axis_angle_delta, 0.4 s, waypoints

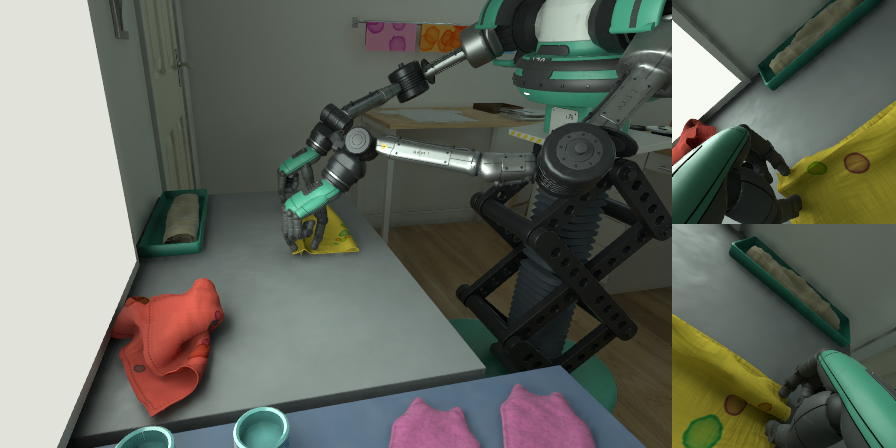R 605 -175 742, -1 0 -100, 100 -1 -1, 15, tips 15 26 125, 16 69 126, 6 43 74, -10 41 66, -21 39 60. L 623 64 742, 0 0 -100, -100 1 0, 12, tips 15 -27 125, 16 -66 126, 6 -44 74, -10 -40 66, -21 -39 60. Base. Camera 734 773 1089, -22 -89 -39, -97 23 2

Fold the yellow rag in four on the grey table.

right position: 0.0 0.0 0.0; gripper: 0.0; thumb: 0.0 1.1 0.0; index: 0.1 -1.1 0.0; middle: 0.0 0.0 -0.1; ring: 0.0 0.0 0.0; little: 0.0 0.0 -0.1
left position: 0.0 0.0 0.0; gripper: 0.0; thumb: 0.0 -0.9 0.0; index: 0.0 0.9 0.0; middle: 0.0 0.0 -0.1; ring: 0.0 0.0 0.0; little: 0.0 0.0 0.0
base: 0.0 0.0 0.0
